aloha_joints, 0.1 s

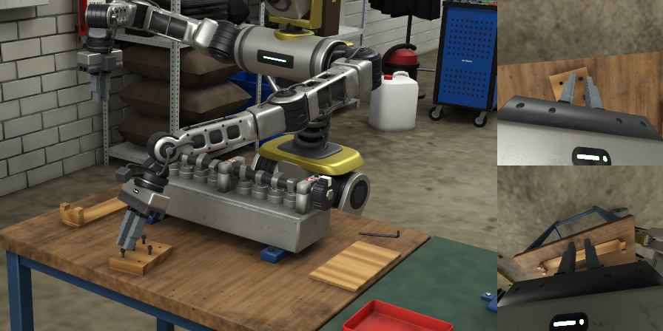R joints 126 72 -115 109 -77 95 -55, 390 -350 227, 0 0 -100, -100 0 0, 18. L joints 80 6 -94 32 80 -55 20, 695 106 55, 43 -8 -90, -18 -98 0, 18. Torso joints 395. Base. Camera 1694 1295 738, -72 -62 -31, -66 75 4
[1.399, 0.099, -1.633, 0.557, 1.395, -0.952, 0.351, 0.17, 2.197, 1.253, -2.015, 1.902, -1.346, 1.655, -0.960, 0.16, 0.395, 0.000, 0.000, 0.000]

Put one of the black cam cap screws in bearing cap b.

[1.383, 0.084, -1.630, 0.530, 1.392, -0.938, 0.338, 0.17, 2.197, 1.253, -2.015, 1.902, -1.346, 1.655, -0.960, 0.16, 0.395, 0.000, 0.000, 0.000]
